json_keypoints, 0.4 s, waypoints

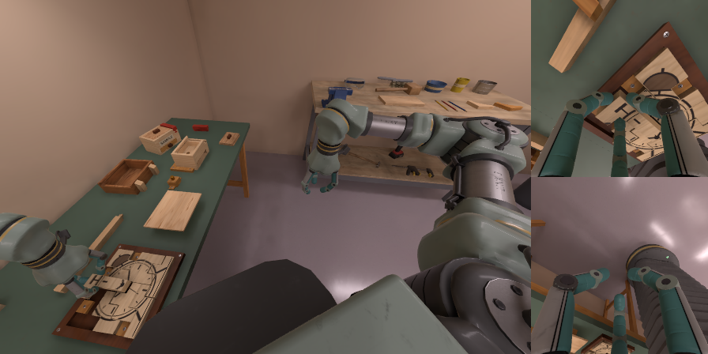R 405 -346 171, 0 0 -100, -93 37 0, 39, tips 0 -25 146, 20 11 147, -30 17 147. L 434 356 52, -3 2 -100, 69 -72 -3, 29, tips 0 19 146, 16 -10 148, -25 -14 147. Base. Camera 101 -32 607, 66 -28 -70, -39 -92 0
{"right": {"points": [405.0, -345.9, 290.6, 432.3, -356.8, 170.6, 377.7, -334.9, 170.6], "thumb": [0.0, -25.1, 146.3], "index": [19.7, 11.0, 147.2], "middle": [-29.9, 17.3, 146.6]}, "left": {"points": [437.0, 352.9, 171.5, 450.8, 338.3, 50.7, 417.2, 373.3, 52.4], "thumb": [0.0, 19.4, 146.1], "index": [15.9, -9.5, 147.8], "middle": [-25.3, -13.9, 147.3]}, "base": [0.0, 0.0, 0.000]}

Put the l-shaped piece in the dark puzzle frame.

{"right": {"points": [405.2, -346.0, 290.4, 432.3, -356.9, 170.4, 378.2, -335.2, 170.4], "index": [19.1, 11.7, 147.8], "middle": [-30.1, 17.7, 146.5]}, "left": {"points": [436.3, 352.0, 161.2, 444.8, 343.0, 40.7, 421.7, 367.3, 41.9], "thumb": [0.0, 12.0, 143.7], "index": [6.3, -4.4, 143.5], "middle": [-15.0, -8.1, 143.5]}}
